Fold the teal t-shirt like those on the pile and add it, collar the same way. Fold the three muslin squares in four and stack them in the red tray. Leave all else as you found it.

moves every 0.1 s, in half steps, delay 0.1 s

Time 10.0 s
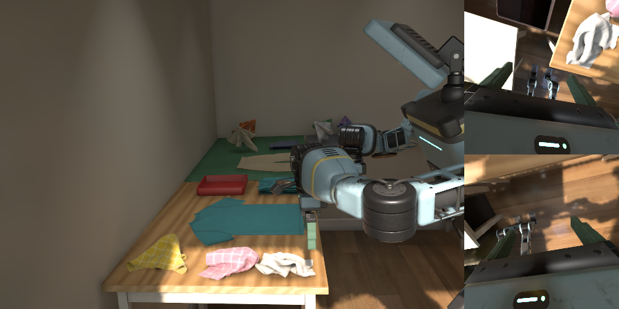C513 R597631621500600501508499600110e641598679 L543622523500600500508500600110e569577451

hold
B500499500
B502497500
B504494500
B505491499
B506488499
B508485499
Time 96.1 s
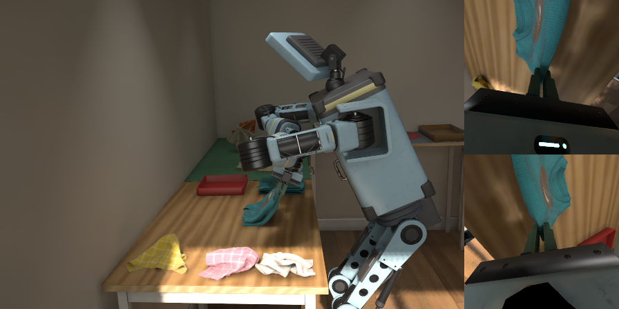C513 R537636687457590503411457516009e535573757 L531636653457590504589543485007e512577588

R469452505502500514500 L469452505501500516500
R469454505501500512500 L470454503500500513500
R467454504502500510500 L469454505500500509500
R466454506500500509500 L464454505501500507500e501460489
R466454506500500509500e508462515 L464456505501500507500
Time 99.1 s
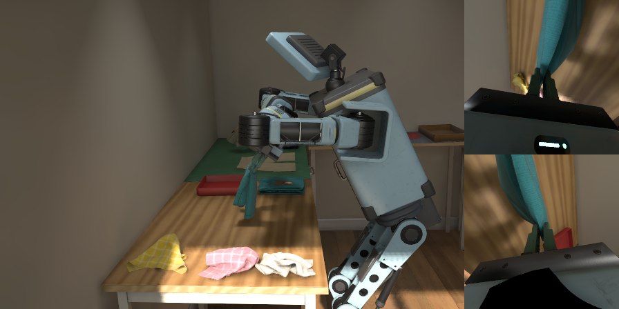C513 R517610691441581505420441515009e539555764 L511610657441581505580559485007e513558583

hold
hold
hold
hold
hold
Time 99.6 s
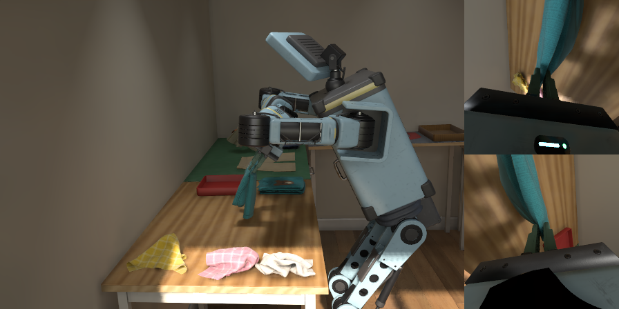C513 R517610691441581505420441515009e539555764 L511610657441581505580559485007e513558583

hold
hold
hold
hold
hold
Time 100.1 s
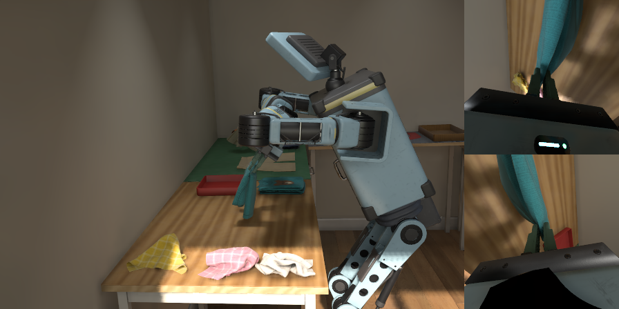C513 R517610691441581505420441515009e539555764 L511610657441581505580559485007e513558583

hold
hold
hold
R497494501 L497494501
R496486500 L496486500
R493476501 L493478501
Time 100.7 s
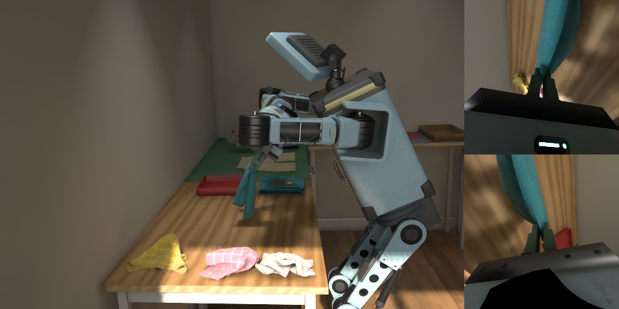C513 R516609691442581505420442514009e539554764 L511608657441581505580559485007e513558583

R493472501 L491474500
R493478501 L493478501
R496486500 L496486500
R497494501
hold
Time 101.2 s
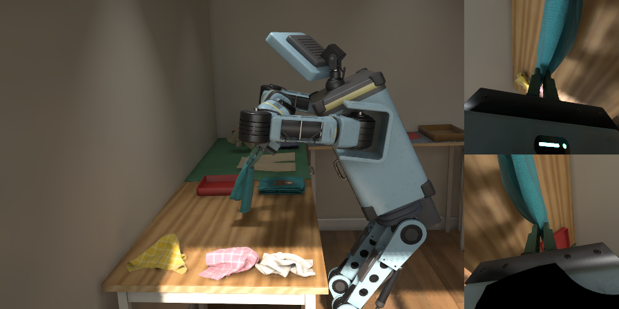C513 R515604691441581505420441515009e540551765 L509603657441581505580559485007e513555582

L500498500
hold
hold
hold
B499497500
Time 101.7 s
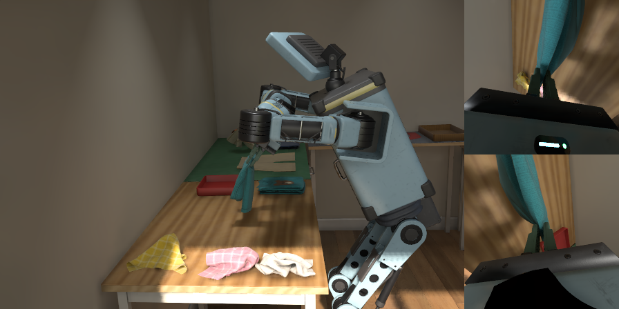C513 R515604691441581505420441515009e540551765 L509603657441581505580559485007e513555582

B498493500
B498489500
B497486500
B496483500
B496480501
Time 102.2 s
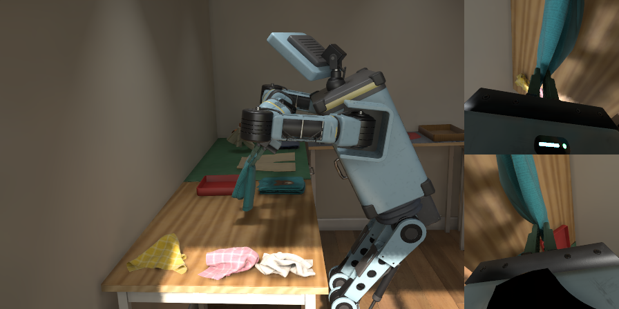C513 R517604697442581505420441515009e542552771 L511603663441581505580559485007e515555588

R502498501 B495477501
B494474501
B493472500
B493469500
B493467500
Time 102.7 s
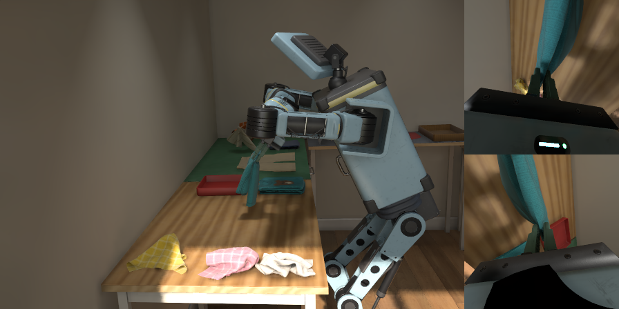C513 R522604711441581505420441514009e547551785 L516603677441581505580559485007e521555602

B493466501
B492465501
B492463501
B491462501
B491461501
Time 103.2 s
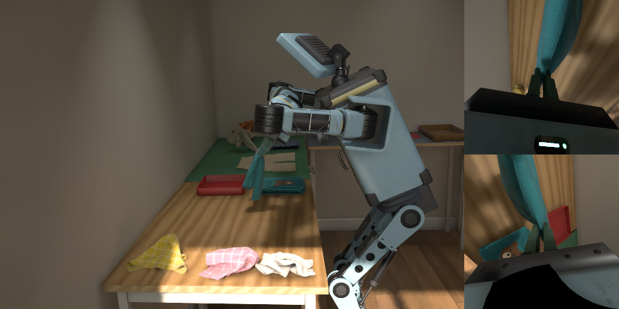C513 R529604729441581505420441514009e554551804 L523603695441581505580559486007e528555620

B491461500
B492461500
B492462501
B492463501
B492464501
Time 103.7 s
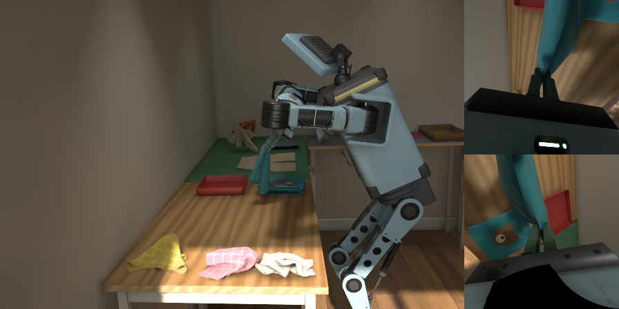C513 R536604750441581504420441514009e561551824 L530603716441581504580559486007e535555641

B492465500
B492466500
B493468501
B494471501
B494474500
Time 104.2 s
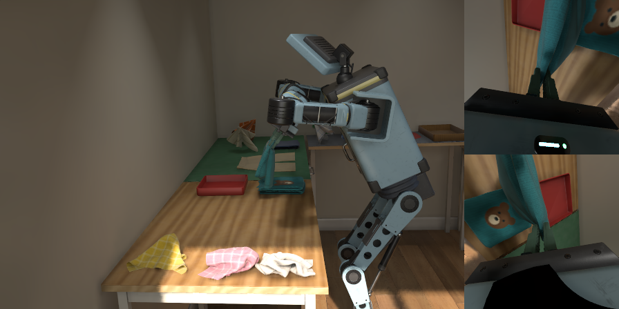C513 R542604767441581504420441514009e566551841 L537603733441581504580559486007e541555658

R499500497 B494476500
B495479501
B496482501
B497485500
B498488500
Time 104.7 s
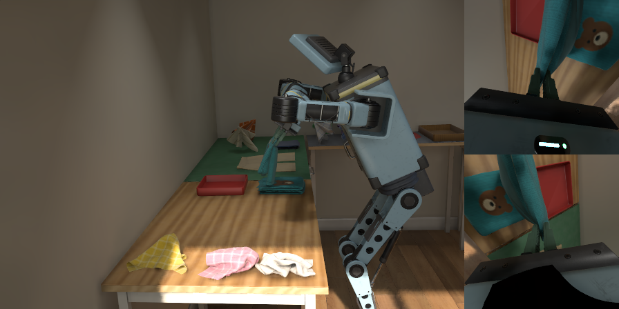C513 R546604777441581504420441514009e570551851 L540603743441581504580559486007e545555668

B498492500
B499496500
hold
hold
hold
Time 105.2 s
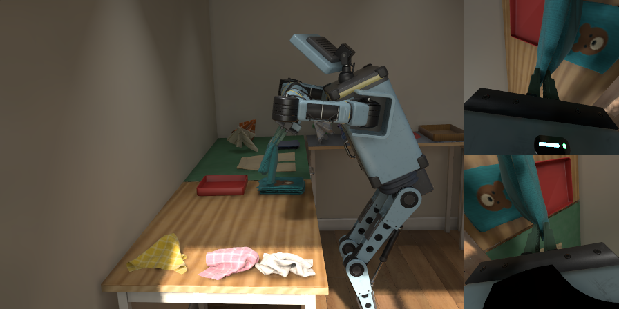C513 R546604779441581504420441514009e571551854 L541603745441581504580559486007e546555670

hold
hold
hold
hold
hold
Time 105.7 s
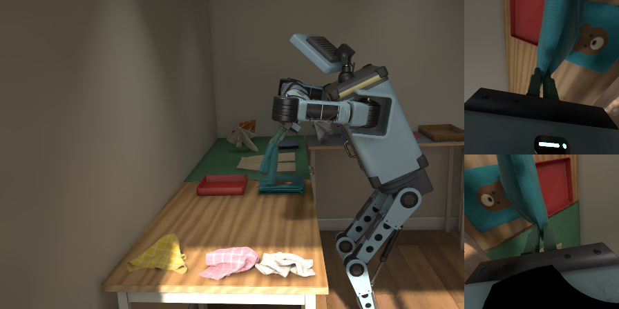C513 R546604779441581504420441514009e571551854 L541603745441581504580559486007e546555670

hold
hold
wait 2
R479500503 L479500503
R455500507 L457502506
R437502512 L438504510
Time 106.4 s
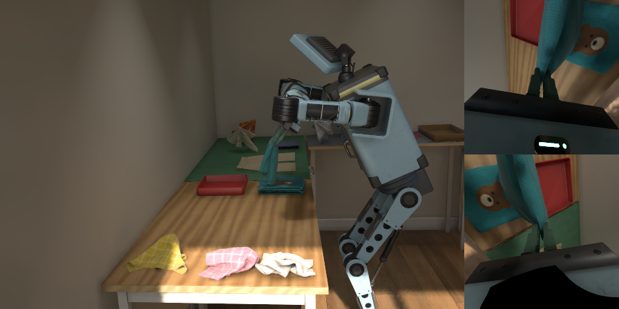C513 R543604780441581504420441514009e571552855 L538603746441581504580559486007e546556670

R430504513502498501500 L430504511502500501500
R442506510 L445506509
R463510507 L464512505502498501500
R483518503 L483520503
R496526500 L497528501
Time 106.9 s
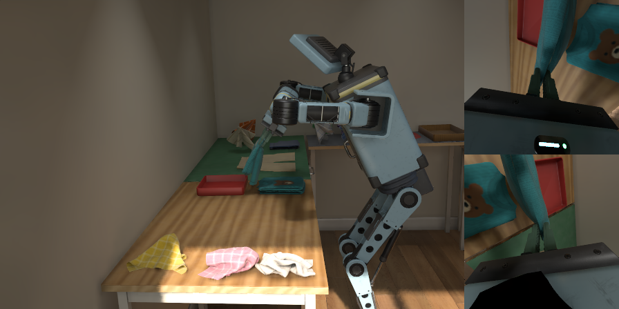C513 R529607782442581505420442512009e572555856 L524606748441581504580559488007e546559669

R509528500e498508499 L510528498
R521528499 L520526496
R530524497 L529524494e499506497
R537526496 L536524495
R536526495502500501500 L537526496
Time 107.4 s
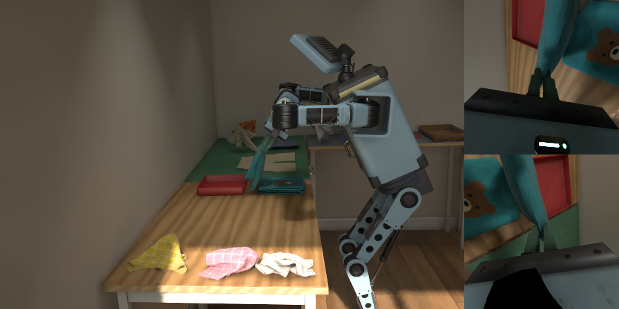C513 R534614782441581504420441513009e571559856 L529613747441581505580559488007e546562669

R536528495 L537528496
R533526496501500503500 L533526496501500503500
R529524496 L529524496
R521520497 L523520498
R514512498 L514512498
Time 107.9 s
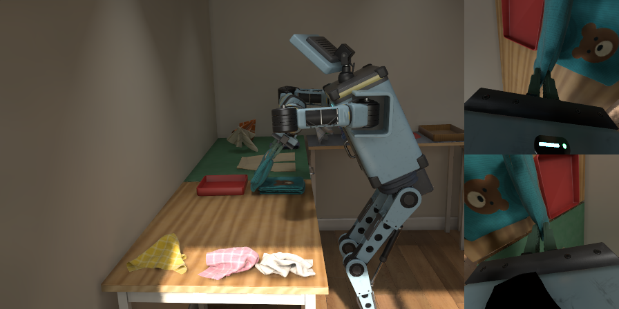C513 R543621780440580505421440512009e569563854 L538620746440580505579560488007e545567671

R507506499 L507506499
hold
hold
hold
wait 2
R509502500 L510502498499500502500
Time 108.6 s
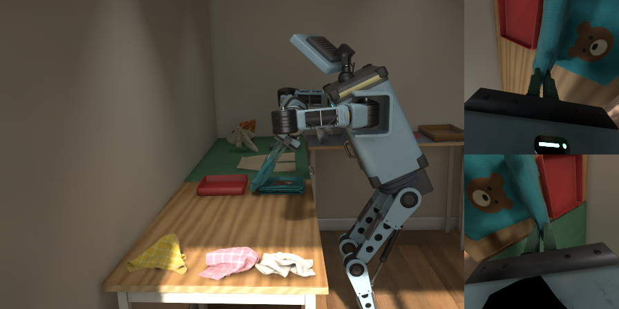C513 R544622780440580505421440512009e569564853 L539621746440580505579560488007e545567671

R521506499501500503500 L520506496
R532512498 L531512495
R538518494 L538516494501500503500
R540520495e490512480 L540520495
R539522497501502503500 L539522497e497510521
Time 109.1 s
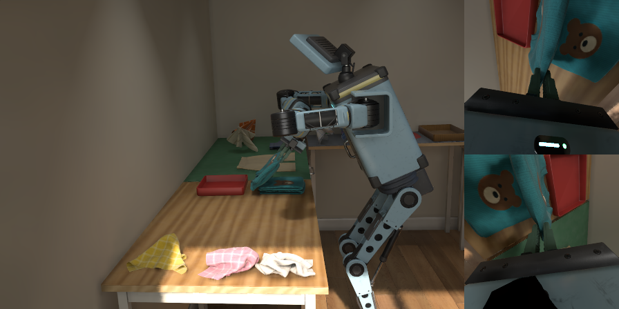C513 R553625779440580505421439512009e567567850 L548625745439579505578561488007e545571674

R536524495 L537524496499500502500e496498527
R533528496 L533526496e496490531
R533534496501500503500 L533532496499500502500e493490532
R529536494 L530532497e496492536
R525538494 L529534496e499508530
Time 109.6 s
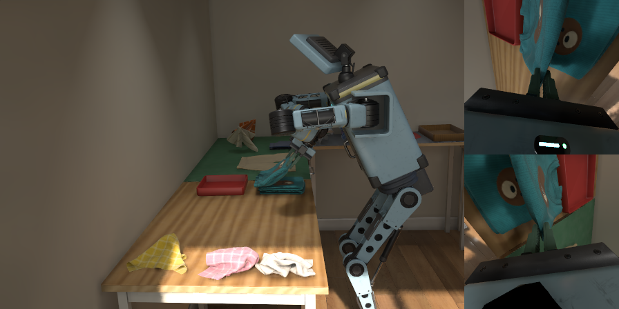C513 R562634778438578505423438512009e565574844 L557633744438578505577562487007e544570683

R523536498 L527536495501500503500e500524524
R523538498501500503500 L522538495
R522538500 L519538498
R518538500 L517538497499500502500
R513536500499500502500 L516536499
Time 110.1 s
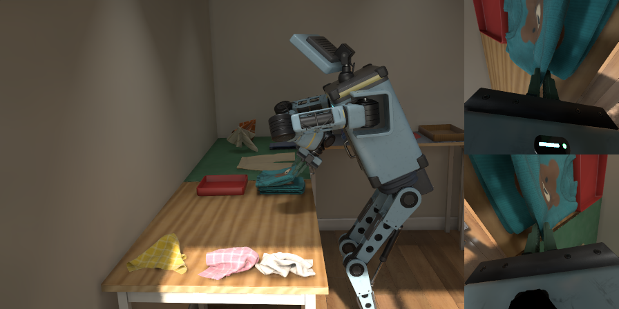C513 R568644777437577506424437512009e565583839 L563643743436577505576564488007e544578688

R510532498 L512532499
R507526499 L505528498
R504522500 L503522499
R502518501 L503518499
R500512500 L503514499
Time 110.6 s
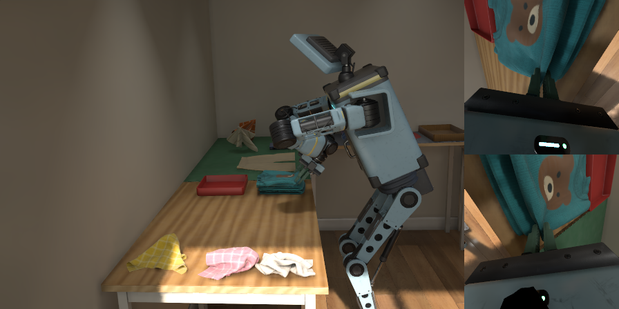C513 R570650777436577505424436513009e566589838 L565650742436577505576564487007e545583690

R500512500 L500510500
L500506500500500500500
hold
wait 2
R503502499 L503500499
R507500499501498498506 L507498499499500497508
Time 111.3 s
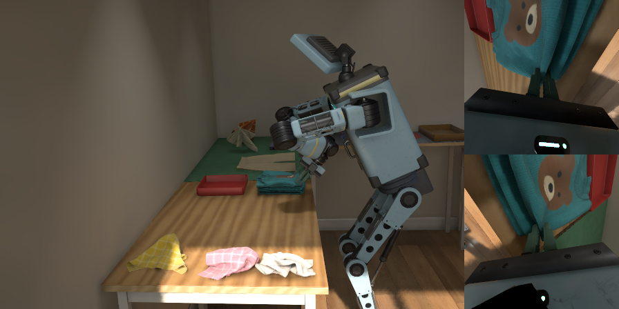C513 R570651777436576505424436513009e566589837 L565651742436576505575565488008e546584690

R512498499501498494500 L512498499498500495500e498496504
R516498499499500488511 L514498498499500488514e498492495
R514498498499500479500 L512498497499500479500e496488476
R514500498499500471516e503482526 L512500497499500471516e498486463
R512498499498500468500e504476529 L512498497498500468500
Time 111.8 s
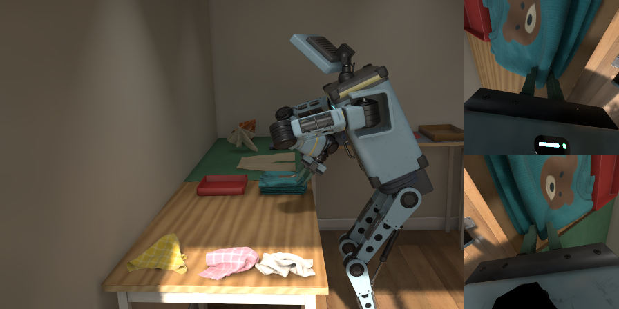C513 R573651776445583505418445512027e566588840 L568650742445583504582555487027e545582687

R514498498498500468507 L516498499498500468506
R520496496497500470500 L521496499499500471500
R524496496496500471500 L526496497499500471500
R530496497497500474500 L529496496498500472500
R533496496498500477500 L533496496498500477500
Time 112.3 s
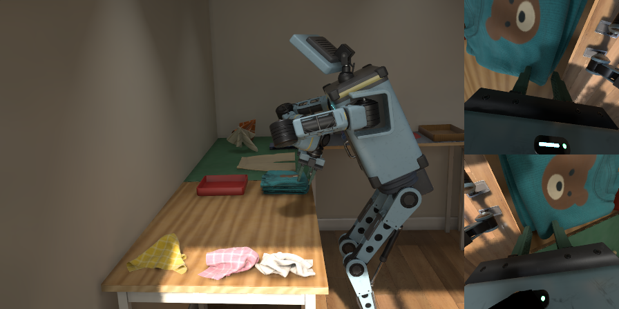C513 R578650776471596502405471514041e568585846 L574649741471596502595529486041e545580678

R534498494499500479500 L533498496499500479500
R530498497499500479500 L530498497498500481500
R519488498497500483500 L517488497499500484500
R504474500498500486500 L504474500500500487500
R496458500500500487500 L497460501500500487500
